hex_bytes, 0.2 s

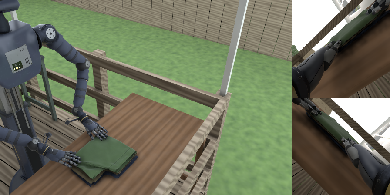R -434 1240 1032, 39 91 -10, 88 -41 -23, 32, tips 56 104 75, 27 146 94, 4 156 99, -18 145 97, -39 123 85. L -305 1241 1236, 32 91 -27, -69 42 60, 32, tips 56 -104 74, 27 -146 94, 4 -156 99, -18 -146 96, -40 -123 85. Base. Camera 1224, 1 59 81, 100 -2 0

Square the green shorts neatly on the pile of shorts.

7FE7F3811800800800B4C8008008008017F580E8007F4810800800800800800800801805808800800800D2380080080080280D80E8028128137FF7F37DE800800800800800800
